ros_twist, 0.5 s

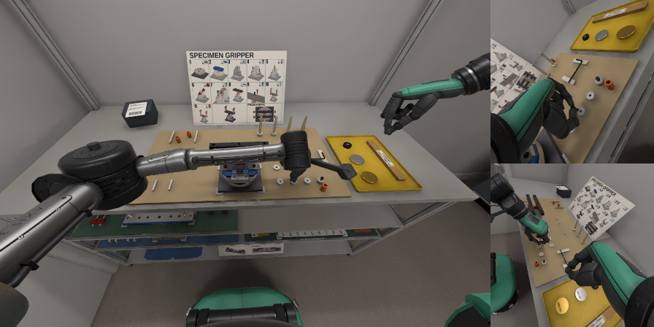R 475 -398 204, -24 24 -94, 71 70 0, 0, tips 10 45 123, 21 48 124, 6 44 69, -10 41 61, -21 40 55. L 454 -181 53, 3 -2 -100, -86 50 -4, 0, tips 17 -36 106, 19 -55 108, 6 -44 63, -10 -42 57, -22 -41 51. Base. Head -3 40. Camera 146 -5 458, 67 -4 -74, -5 -100 1

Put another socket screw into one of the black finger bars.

right_twist: {linear: {x: 0.000, y: 0.000, z: 0.000}, angular: {x: 0.00, y: 0.00, z: 0.00}}
right_gripper: {position: 0.000}
right_thumb: {thumb_x: 0.000, thumb_y: 0.000, thumb_z: 0.000}
right_index: {index_x: 0.000, index_y: 0.000, index_z: 0.000}
right_middle: {middle_x: 0.000, middle_y: 0.000, middle_z: 0.000}
right_ring: {ring_x: 0.000, ring_y: 0.000, ring_z: 0.000}
right_little: {little_x: 0.000, little_y: 0.000, little_z: 0.000}
left_twist: {linear: {x: 0.001, y: 0.000, z: 0.042}, angular: {x: 0.00, y: 0.00, z: 0.00}}
left_gripper: {position: 0.000}
left_thumb: {thumb_x: 0.000, thumb_y: 0.000, thumb_z: 0.000}
left_index: {index_x: 0.000, index_y: 0.000, index_z: 0.000}
left_middle: {middle_x: 0.000, middle_y: 0.000, middle_z: 0.000}
left_ring: {ring_x: -0.002, ring_y: -0.003, ring_z: -0.002}
left_little: {little_x: 0.000, little_y: 0.000, little_z: 0.000}
cmd_vel: {linear: {x: 0.000, y: 0.000}, angular: {z: 0.000}}
head: {pan: 0.00, tilt: 0.00}
